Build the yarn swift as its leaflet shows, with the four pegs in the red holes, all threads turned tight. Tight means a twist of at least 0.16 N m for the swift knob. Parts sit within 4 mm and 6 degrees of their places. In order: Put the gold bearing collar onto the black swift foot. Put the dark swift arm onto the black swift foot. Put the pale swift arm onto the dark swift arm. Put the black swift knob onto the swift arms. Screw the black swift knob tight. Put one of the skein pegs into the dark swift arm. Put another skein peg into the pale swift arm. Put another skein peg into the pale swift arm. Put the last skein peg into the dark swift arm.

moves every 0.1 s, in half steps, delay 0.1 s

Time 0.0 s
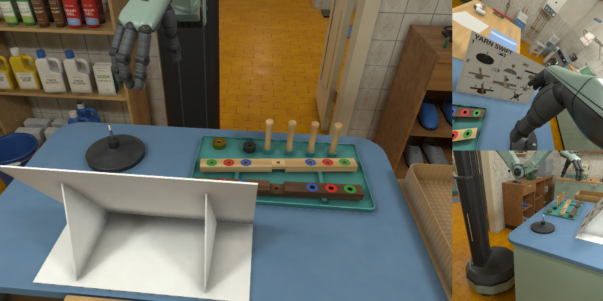C537 R465577422500600500453500412115t519487648i527625649m505626650r484626645e474575516

hold
Rm500498500
Ri497500500m500477498r500488501
Ri495500500m501448482r500451492
Ri493500499m502437455r502430465
Rm502455450r503442438
Rm502481466r503474446
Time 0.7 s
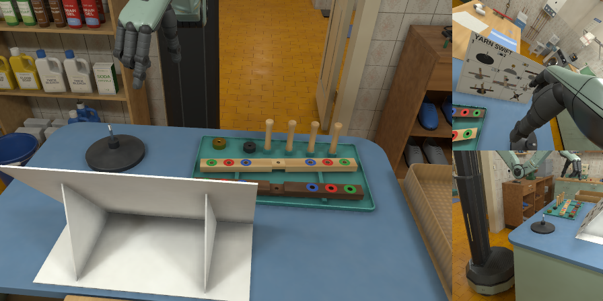C537 R465577422500600500453500412086t519487647i521622649m506562617r484561622e474575516

Rm501496487
Rm500499493r500500492
Ri500501500m500500494
R504502508500502500500t500503501i500497500
R512502520498506498500t500507501i500493500
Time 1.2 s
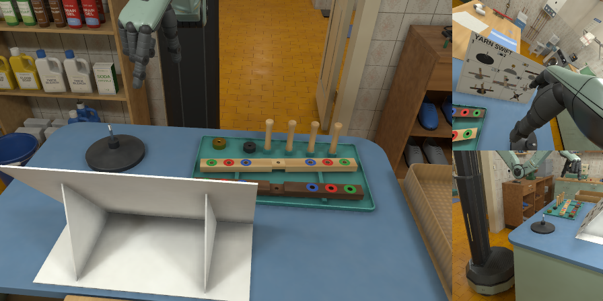C537 R465577422500600500453500412080t520488648i520620650m508553590r486548580e475575517

R522520534498512496500t500510501i500491500
R527544546496518492500t500511500i500491500
R531566556494524490500t500510500i500490500
R535578563492530490500t500510500i500490500
R539584567492536490500t500510500i500490500
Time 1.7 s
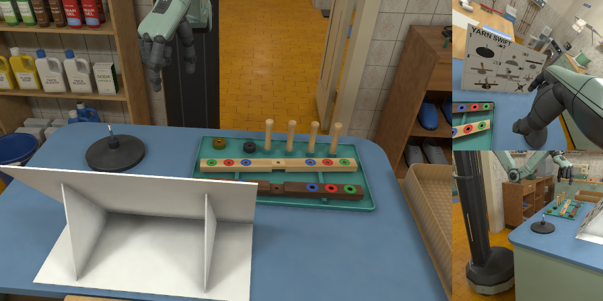C537 R474590435507600494436499423055t520504649i520604650m508553589r486548580e478586533

R541582571490538488500t500511500i500490500
R543576575488538490500t500511500i500495500
R545572577488538490500t500509500i500495500
R547570579488538490500t500503500i500494500r500500499
R547568579488536492500t501515498i502480497m500500497r500500497
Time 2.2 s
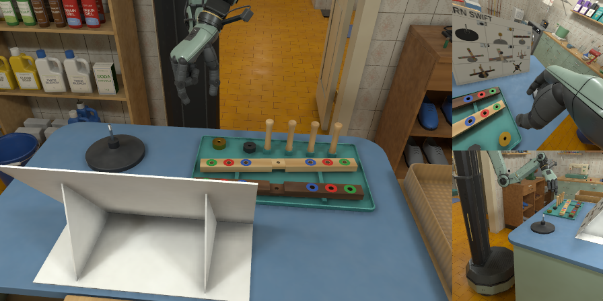C537 R485609454512597480414500449036t520518649i520594650m508553589r486548580e480594555

R541568569490528494500t500501500i499500500m500500501r500501500
R531568550494522496500m500500501r500500501
R520560530496516496500
R510548512498508498500i500503500
R502528502
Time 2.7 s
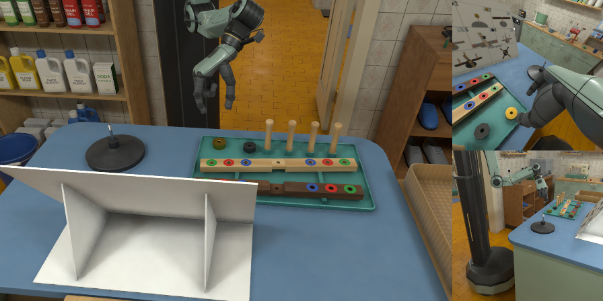C537 R494628467510594469405500470034t520520649i519592650m508552589r487548580e478597572

R500510500
hold
R500500502500502500500
hold
hold
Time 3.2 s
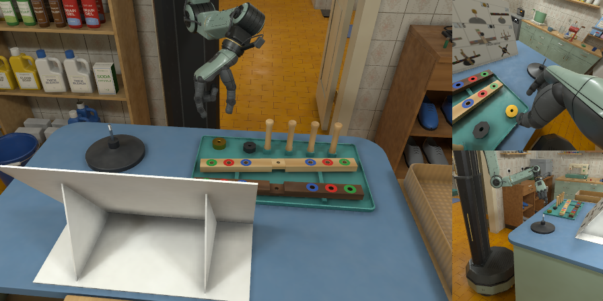C537 R494629468510594469404500470034t520520649i520592650m508552589r487548580e478597573

R502508490
R506520476
R508540468
R510562468
R506568478
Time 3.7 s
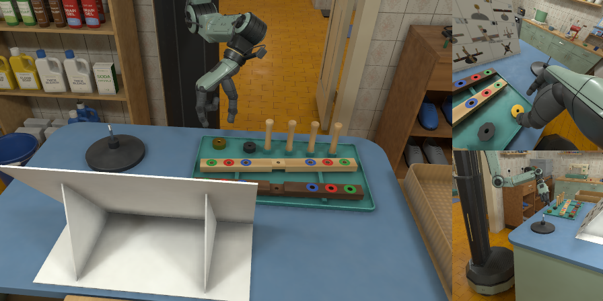C537 R495638462509595469404500470034t520520649i520592650m508552589r487548580e480597568

R502562492
R500548500
R500534502
R500520502
R500508500
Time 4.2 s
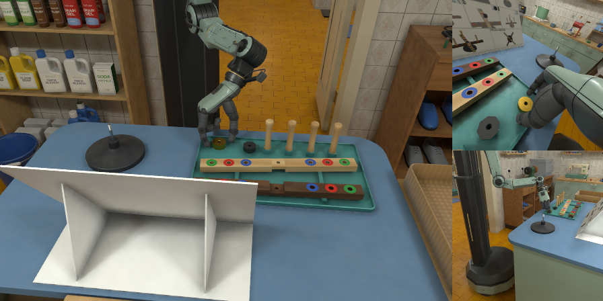C537 R496650461509595469404500470034t520520649i520592650m508552589r487548580e480597568

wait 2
Rt500503500i500498500
Rt500507500i500495500
Rt500510500i500491500
Rt500512500i501490500
Rt500502500i500498500
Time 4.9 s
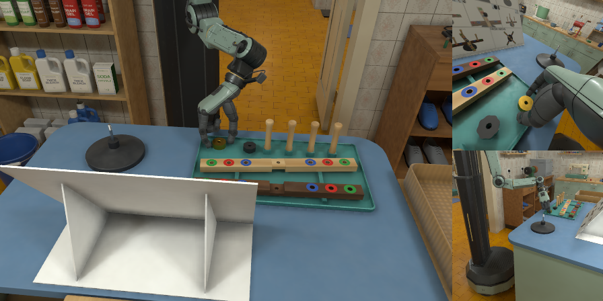C537 R496650460510594469405500470027t520524649i520588650m508552589r487548580e480597568

Rt500506499i501494499m500500498r500500498
Rt500512497i501487497m500500496r500500496
Rt501517496i502484496
Rm500500496r500500496
Rt500518496i502483496m500500496r500500497
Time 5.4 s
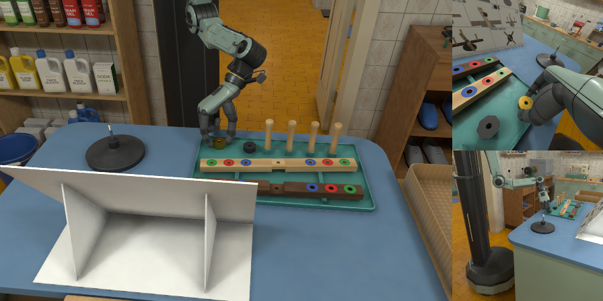C537 R496650460510595469404500470019t520529649i520582650m508553586r487548576e480597568

R500498500m500500496r500500497
R500488500m500500496r500501497
R498476500t501518496m500500496r500501497
R486462498
R468452496m500500497r500501497
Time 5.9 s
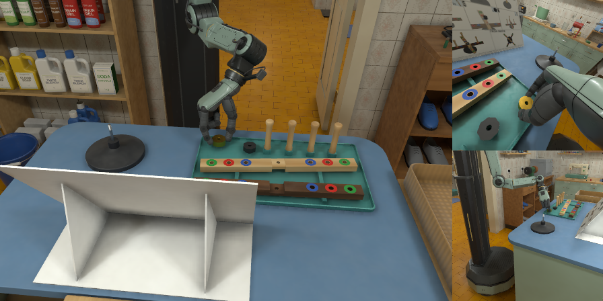C537 R494645460510594469404500470019t519530649i520582650m508553579r487549571e479597569

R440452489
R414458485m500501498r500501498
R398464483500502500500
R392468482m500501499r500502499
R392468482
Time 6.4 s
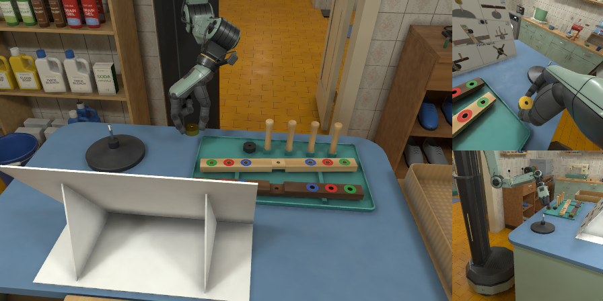C537 R474635457510595469404501471019t519530649i520582650m508554576r486551568e477597570

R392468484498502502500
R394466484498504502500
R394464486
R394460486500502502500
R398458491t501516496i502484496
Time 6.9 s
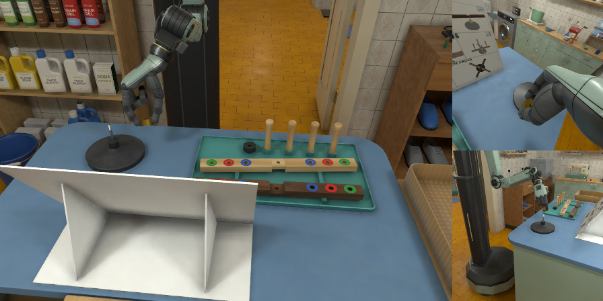C537 R444626453510594469404501472004t520540647i522571647m508554576r486552567e473597566

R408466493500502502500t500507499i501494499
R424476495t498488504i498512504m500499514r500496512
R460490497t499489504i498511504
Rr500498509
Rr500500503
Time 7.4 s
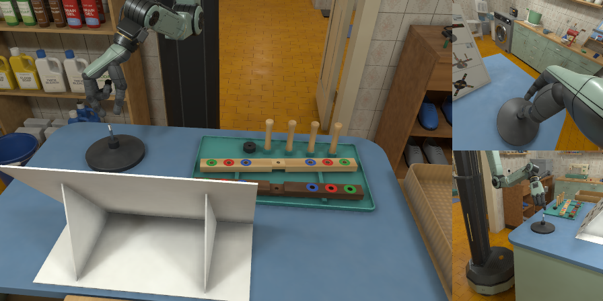C537 R425619451510595469404501473007t520538648i521575650m508552588r487548578e468595560

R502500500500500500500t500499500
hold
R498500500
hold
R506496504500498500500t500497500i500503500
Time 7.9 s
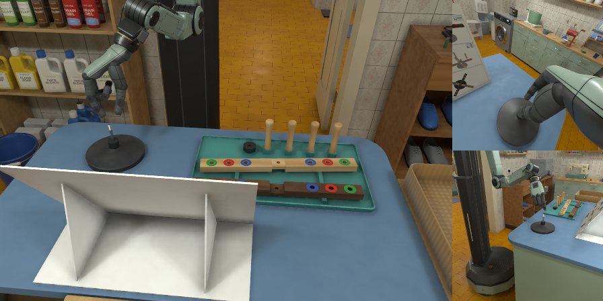C537 R425619451509595469404501473009t520537649i521576650m508553589r487548580e468595560

R520490510500494500500t500493500i499507500
R538490519500490500500t500490500i499510500
R560500529500482500500t500489500i499511500
R573508537500476500500t500489500i499510500
R575508539500476500500
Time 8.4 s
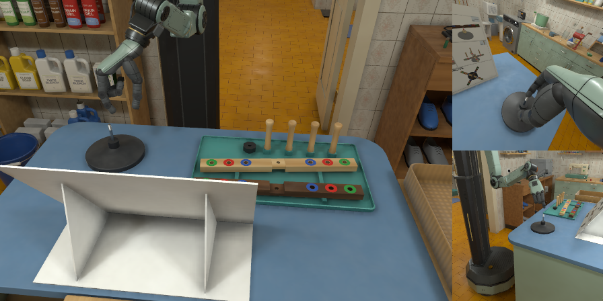C537 R435618456512595470407500462026t520525649i520588650m508553589r487548580e470597566

R568508535500480500500
R548516523500486500500t500499500
R526518512500490498500
hold
R502504500
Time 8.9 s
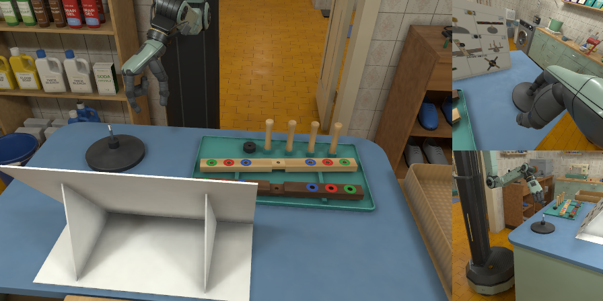C537 R449622463516595472414500449034t520520649i519592650m508553589r487548580e473598579

R500500500
hold
R504500504
R516504514504500504500
R532506528508500506500
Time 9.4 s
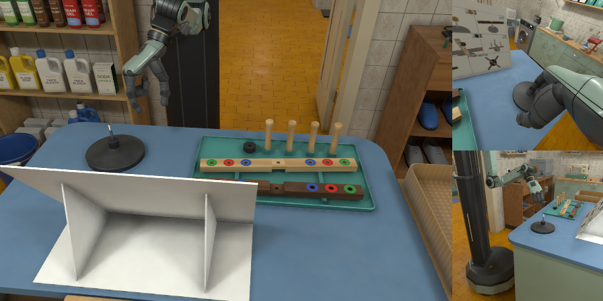C537 R450622465515595473414500449034t520520649i519592650m508553589r487548580e473598580

R545506543512500506500
R555510553514500508500
R563512557516500508500
R565512561516500508500
R565512561518500508500
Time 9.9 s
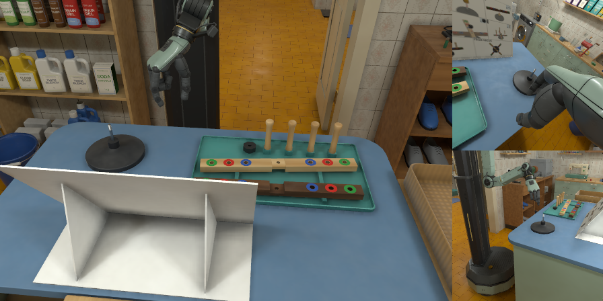C537 R466625480507599485414499450034t520520649i519592650m508553589r487548580e472598587

R565512559518500508500
R559512555516500506500
R549512547514500504500
R538508535512498504500
R526506520510498502500
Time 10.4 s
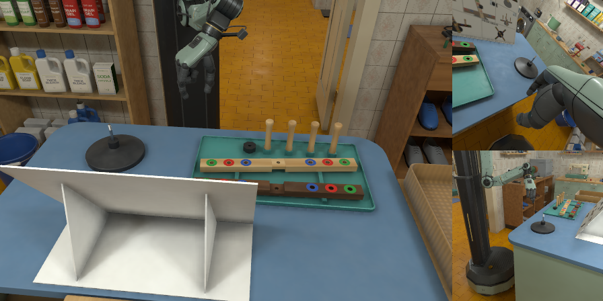C537 R480628494500600497414499449034t520520649i519592650m508553589r487548580e470598589

R512502508
hold
hold
R478504504500508500500
R454506507500518500500
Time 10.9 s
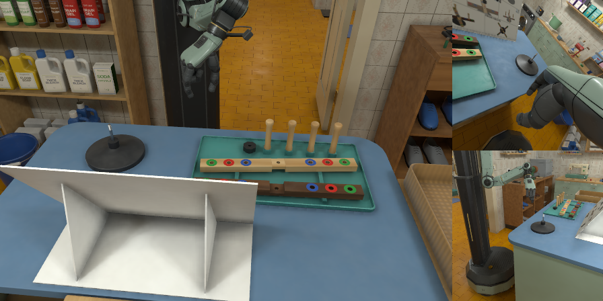C537 R481628495500600500413500450034t520520649i519592650m508553589r487548580e470598588

R432510509500526498500
R418514513502530498500
R412518517502534500500
R414520521500536500500
R418522523500538500500
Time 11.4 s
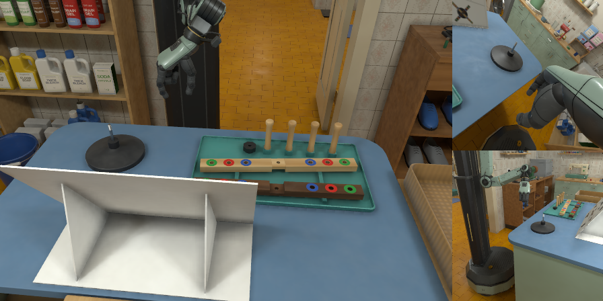C537 R460632499502600500403502476034t520520649i519592650m508553589r487548580e471597591

R422524523500538502500
R428526523500536502500
R432528525500536502500
R438530529500538502500
R442530531500538500500
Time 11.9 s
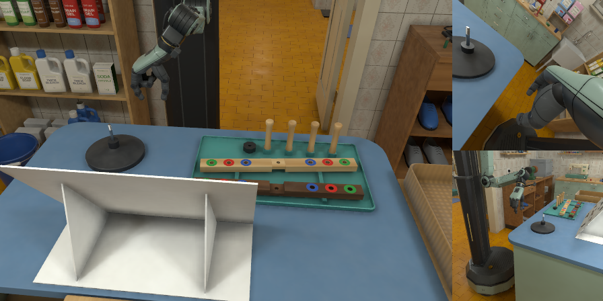C537 R440639506504600499401504511034t520520649i519592650m508553589r487548580e474597592

R446530531502536500500
R452532533502536502500
R456536533500538502500
R459536535500538502500
R463536537500536502500
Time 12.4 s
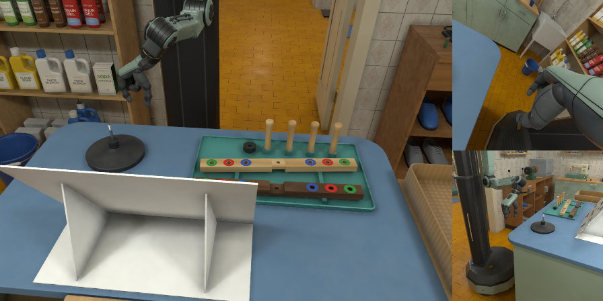C537 R426648515504600498411505545034t520520649i519592650m508553589r487548580e475598589

R467536540502536502500
R473538540502536500500
R477540542500536500500
R481540544500536502500
R485540546502536502500
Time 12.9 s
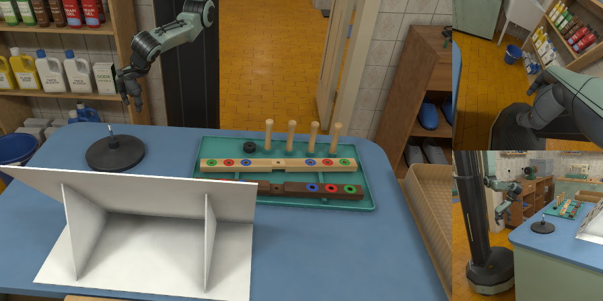C537 R417660528503600496435505576034t520520649i519592650m508553589r487548580e476598587

R491540546502538500500
R495540548502538500500
R497542548502536502500
R501542550500536502500
R505542552500536500500
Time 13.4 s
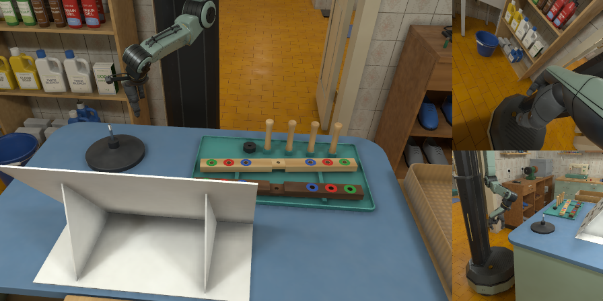C537 R416671540501600496463504593034t520520649i519592650m508553589r487548580e476598586

R511544554502536500500
R515544554504536500500
R517544554502536500500
R519542556502536500500
R523542558502536500500
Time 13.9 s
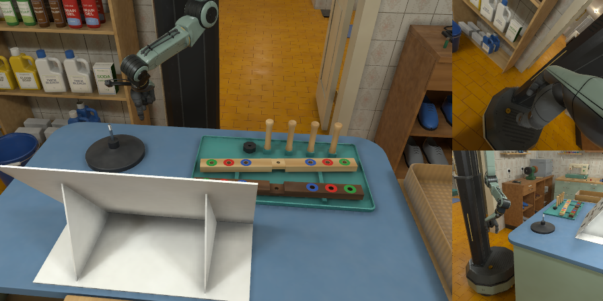C537 R420684555500600497497503600034t520520649i519592650m508553589r487548580e478598587

R529544558502536500500
R533544560502536500500
R537544563502536500500
R537542563502536500500
R539540561502534500500
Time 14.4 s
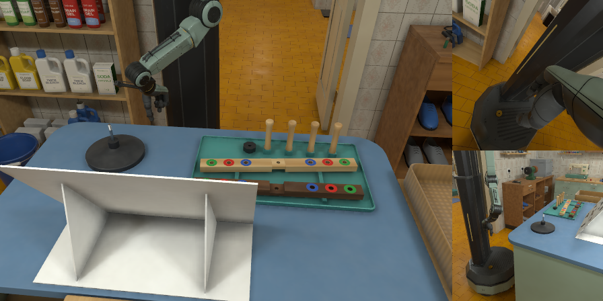C537 R430697574500600498536502593034t520520649i519592650m508553589r487548580e483597588

R539536557502530498500
R533528544502524498500
R524520530502516500500
R512510516502508500500
hold
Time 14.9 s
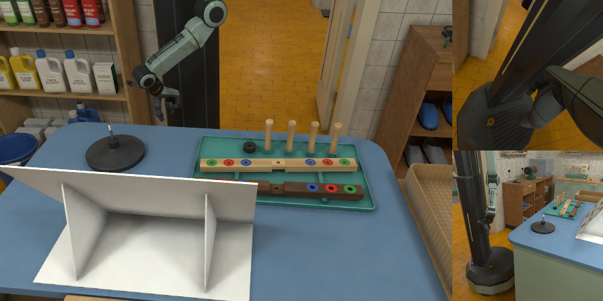C537 R437704584500600499553500585034t520520649i519592650m508553589r487548580e486597588

hold
hold
hold
R500502500
R500506500e500506500
R500514498e500516500
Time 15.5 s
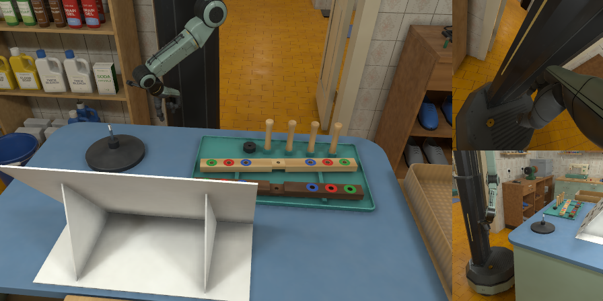C537 R437704584500600500554500584034t520520649i519592650m508553589r487548580e486597588

R500522500e500524500
R500528500e500530500
R500534500e500536500
R500540500e498540500
R500548500e496540498
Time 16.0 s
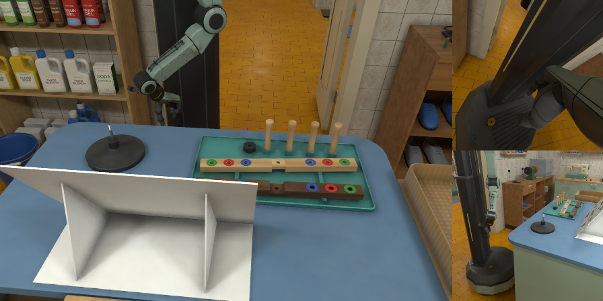C537 R437711584500600500554500584034t520520649i519592650m508553589r487548580e486604588

R500548500e494540498
R500544500e496540498
R500540500e500540500
R500538500e502540502
R500538500e502540502
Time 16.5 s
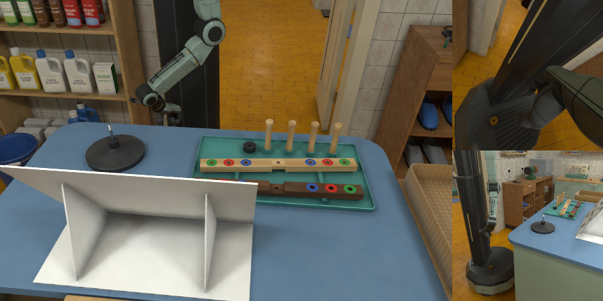C537 R437724584500600500554500584034t520520649i519592650m508553589r487548580e485615587

R500540500e500540500
R500538500e502540500
R500540500e500540500
R500540500e500540500
R500540500e500540500
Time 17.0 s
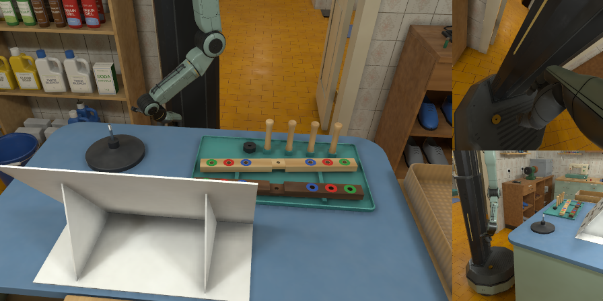C537 R437735584500600500554500584034t520520649i519592650m508553589r487548580e485626587

R500538500e502540500
R500538500e502540502
R500542500e500540500
R500540500e500540500
R500538500e502540500
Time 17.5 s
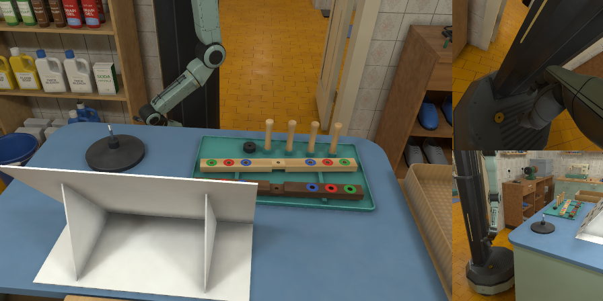C537 R437748584500600500554500584034t520520649i519592650m508553589r487548580e485640587

R500540500e500540500
R500540500e500540500
R500540500e500540500
R500538500e502540500
R500540500e502540500
